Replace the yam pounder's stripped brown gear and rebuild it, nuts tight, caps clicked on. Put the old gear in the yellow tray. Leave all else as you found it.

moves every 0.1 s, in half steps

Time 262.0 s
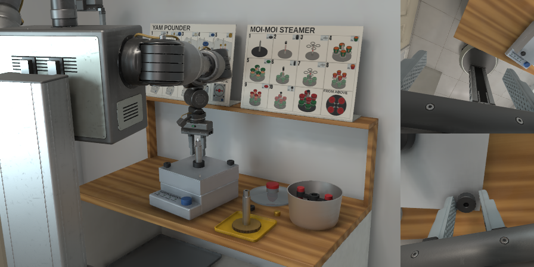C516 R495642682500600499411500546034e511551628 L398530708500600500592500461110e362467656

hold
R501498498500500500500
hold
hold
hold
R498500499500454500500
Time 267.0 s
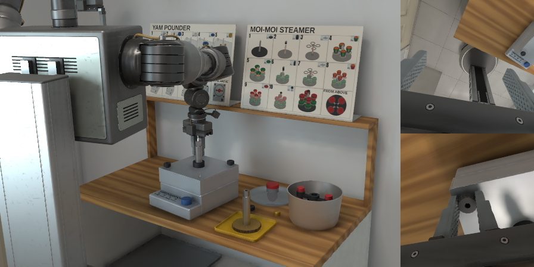C516 R496642682500600500566500424024e512550628 L398530708500600500592500461110e362467656

R495500496500610500500e501502496
R495500496499610502500e500502500
R494500498499610502500e498502499
R494500498502608501500e501500503
R494500498502608501500e504500501
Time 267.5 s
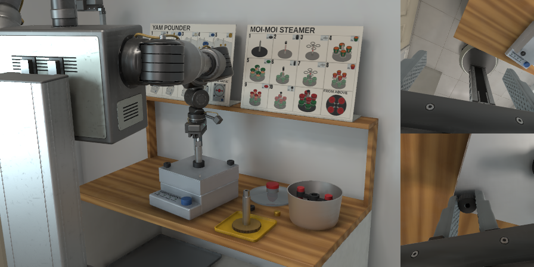C516 R496642682500600500479500402024e512550628 L398530708500600500592500461110e362467657

R496500500502610501500e502502501
R496500500502610501500e502502501
R496500500502610501500e502500501
R497500501502610501500e501498503
R497500501502608501500e501500503
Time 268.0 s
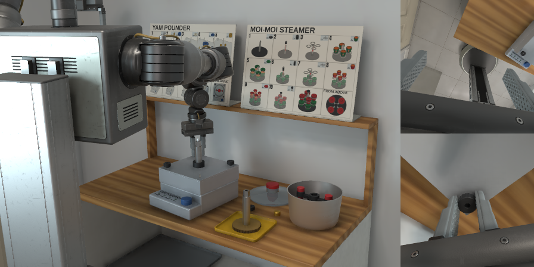C516 R496642682500600500402500478024e512550628 L398530708500600500592500461110e362467656

R497500501502610501500e501502503
R497500501500602500510
R499500502500562500500
R499500502501524498500
hold
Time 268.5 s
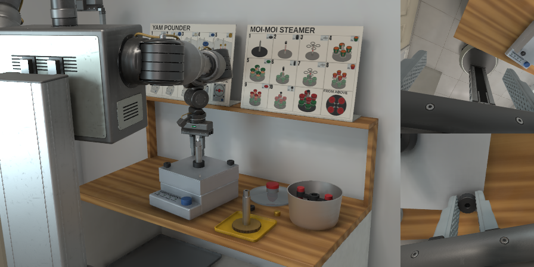C516 R496642682500600500411500546024e512551628 L398530708500600500592500461110e362467657

hold
hold
hold
hold
hold
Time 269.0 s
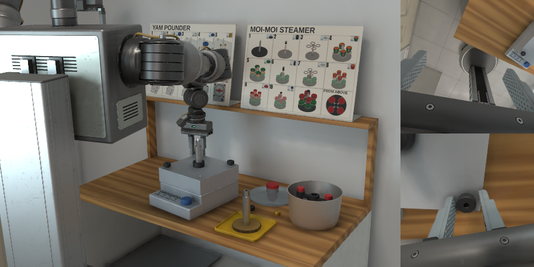C516 R495642682500600500411501546034e511551628 L398530708500600500592500461110e362467657

hold
R500500500500454500500
R500500500500408500500
R500500500500392500500
R500500500499390502500e499472504
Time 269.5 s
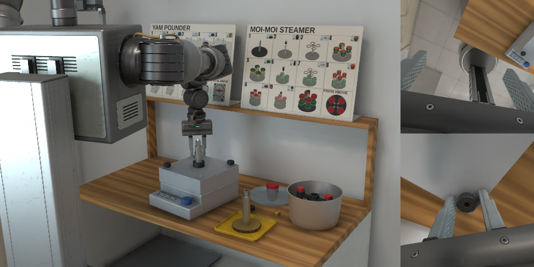C516 R496642682500600500401500483034e511549628 L398530708500600500592500461110e362467657

R499498497499390502500
R501498498500392500500
R500500500500392500500
R500500500500392500500
R500498500500390500500
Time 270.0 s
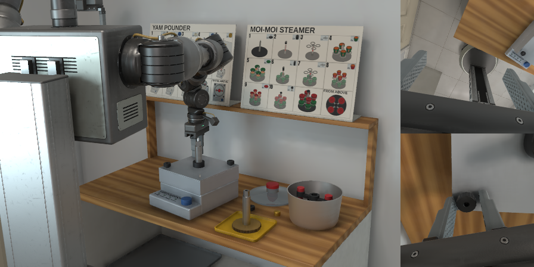C516 R496642682500600500464500407034e510542630 L398530708500600500592500461110e362467656

R500500500500392500500e498492499
R500500500502390501500e504500500
R501500498500390500500e502504501
R500498500500392500500e498498499
R498502499500392500500e498498499
